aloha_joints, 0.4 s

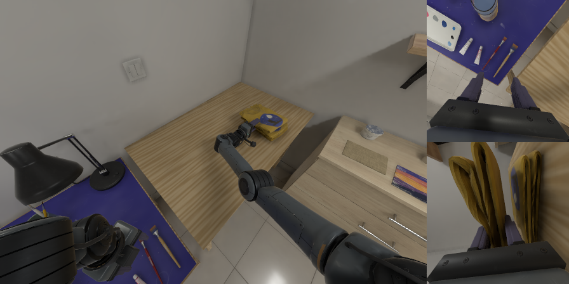R joints 53 1 22 26 68 21 -85, 645 -580 99, 18 -98 1, 0 -1 -100, 31. L joints 127 33 -114 132 -68 21 45, 354 137 190, 0 0 -100, 63 -78 0, 60. Torso joints 328. Base. Head -30 50. Camera 227 -38 677, 56 -32 -77, -50 -87 0
[2.215, 0.577, -1.988, 2.298, -1.185, 0.367, 0.787, 0.64, 0.932, 0.016, 0.385, 0.453, 1.188, 0.373, -1.488, 0.33, 0.328, 0.000, 0.000, 0.000, -0.524, 0.871]

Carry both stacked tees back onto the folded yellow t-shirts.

[2.215, 0.576, -1.988, 2.298, -1.185, 0.367, 0.787, 0.64, 0.953, 0.024, 0.422, 0.407, 1.178, 0.420, -1.476, 0.00, 0.328, 0.000, 0.000, 0.000, -0.524, 0.871]
